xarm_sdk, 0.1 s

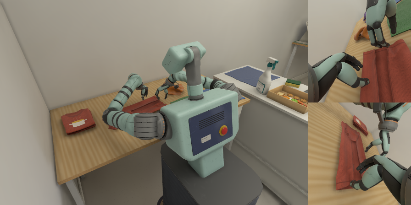R 530 -84 852, 0 0 -100, 54 84 0, 33, tips 13 16 104, 18 62 105, 4 62 105. L 606 17 856, -1 0 -100, -67 74 0, 34, tips 12 -16 105, 18 -63 105, 3 -63 105. Base. Camera -401 466 1523, 74 -39 -55, -48 -87 -4
right.set_servo_cartesian([530.0, -84.0, 851.5, 179.9, 0.1, 147.0])
right.set_gripper_position(352)
right.move_thumb(12.5, 16.5, 104.4)
right.move_index(17.8, 62.5, 105.1)
right.move_middle(3.7, 62.4, 105.1)
left.set_servo_cartesian([606.5, 16.6, 856.1, 179.7, -0.3, -137.8])
left.set_gripper_position(359)
left.move_thumb(12.3, -16.1, 104.7)
left.move_index(17.8, -62.6, 105.3)
left.move_middle(3.3, -62.9, 105.2)
base.move(0.0, 0.0, 0.0)

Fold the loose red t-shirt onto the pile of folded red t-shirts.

right.set_servo_cartesian([526.8, -84.3, 849.8, 180.2, -0.4, 154.0])
right.set_gripper_position(356)
right.move_thumb(12.7, 16.7, 104.4)
right.move_index(17.8, 63.0, 105.1)
right.move_middle(3.7, 62.0, 105.0)
left.set_servo_cartesian([618.7, -7.2, 853.4, 179.9, 0.1, -143.3])
left.set_gripper_position(361)
left.move_thumb(12.4, -15.8, 104.7)
left.move_index(17.8, -62.7, 105.2)
left.move_middle(3.3, -63.0, 105.2)
base.move(-0.1, 0.0, 0.0)
